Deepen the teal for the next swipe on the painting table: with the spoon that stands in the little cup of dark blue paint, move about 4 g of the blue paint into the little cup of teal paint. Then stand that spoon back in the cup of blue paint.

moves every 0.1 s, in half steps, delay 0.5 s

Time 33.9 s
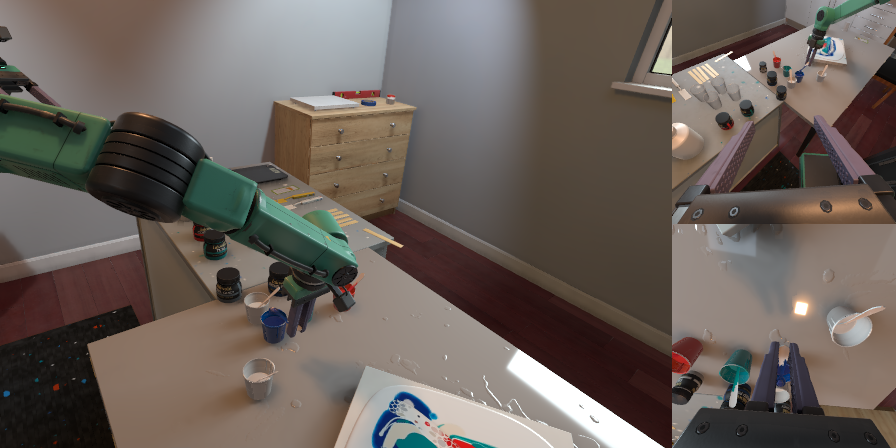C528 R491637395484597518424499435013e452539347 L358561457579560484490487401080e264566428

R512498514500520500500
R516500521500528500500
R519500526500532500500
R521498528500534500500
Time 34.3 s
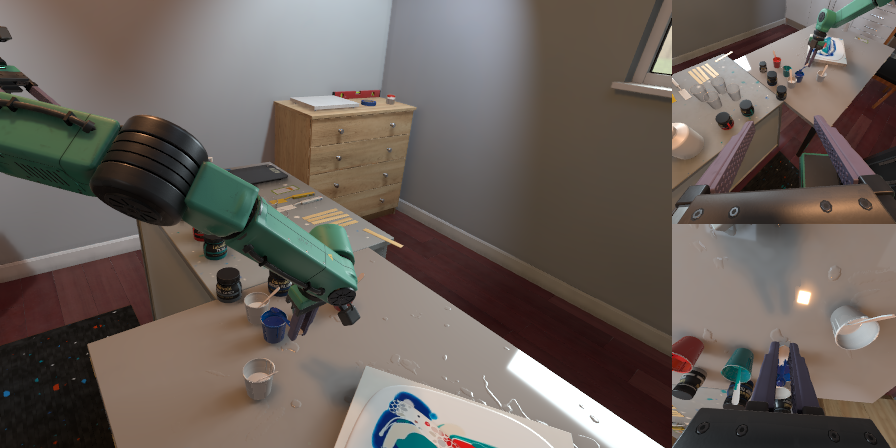C528 R491639396480595524423500436013e453540349 L358561457579560484490486401080e264566428

R517496527498532499500
R512492522491524490500
R506486517485516483500
R501480512480508478500
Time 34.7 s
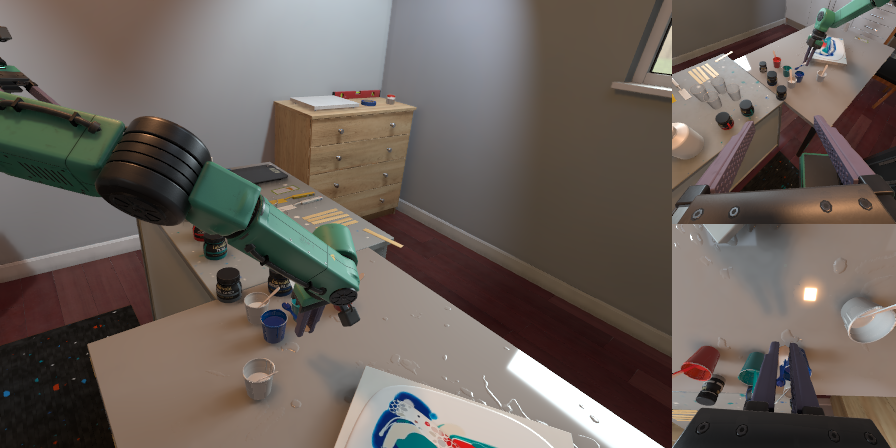C528 R495639399484595527414500449013e453540351 L358561457579560484490487401080e264566428

R498478509475500473500
R497478505470496472500
R497482505471494474500
R496484507473492474500
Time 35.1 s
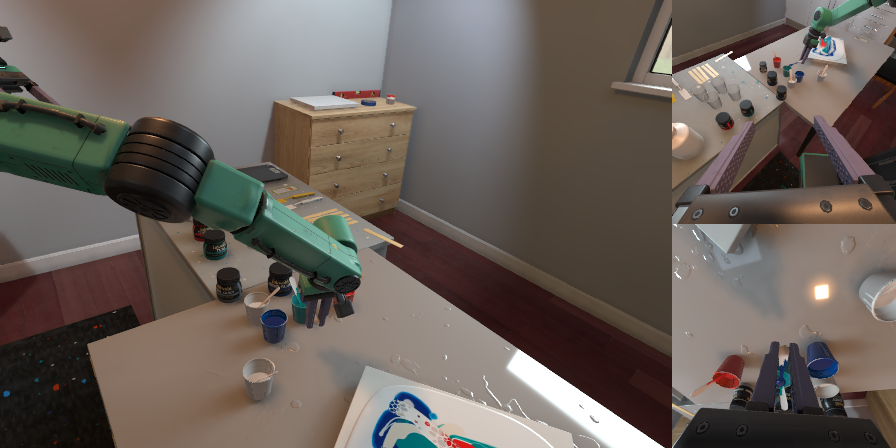C528 R500638404494597525405503469013e453541353 L358561457579560484490486401080e264566428

R496484509473492474500
R497484511471492474500
R495484514471490474500
R495486514471488474500
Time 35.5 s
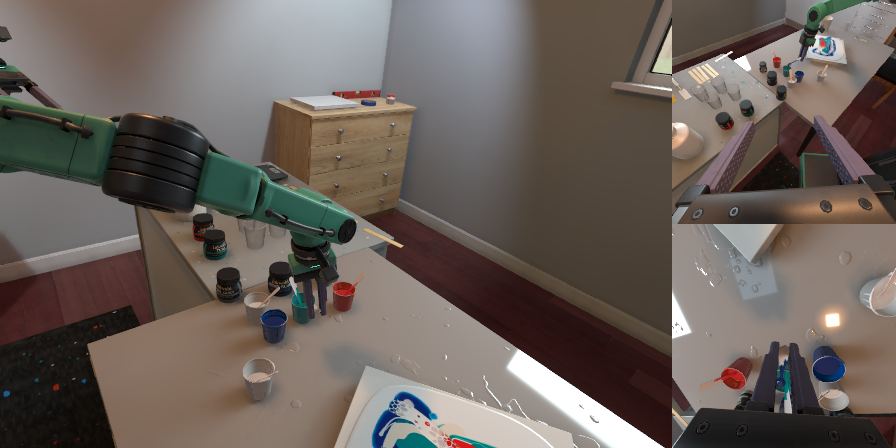C528 R500633405514599507407516467013e453539351 L358561457579560484490486401080e264566428

R496488516471488476500
R496488517471486476500
R494488518472486478500
R493490520472486478500
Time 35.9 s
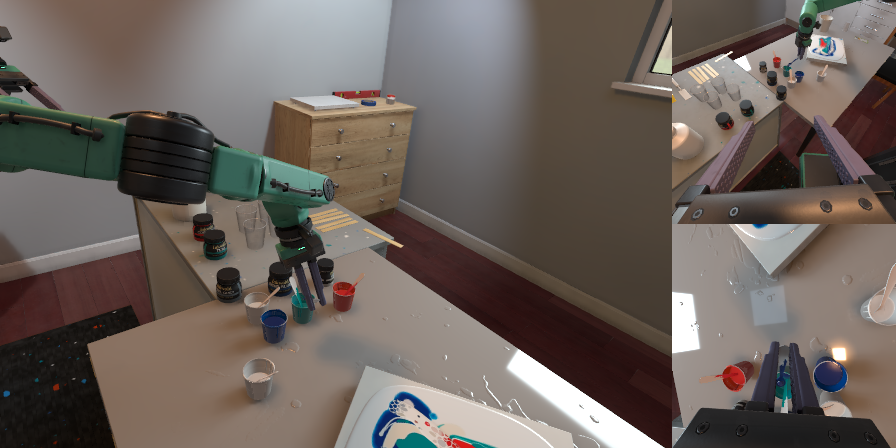C528 R500629407533594489414525457013e454539356 L358561457579560484490487401080e264566428

R493490520472484480500
R493492520470484481500
R493492522471484483500
R493492522473484484500
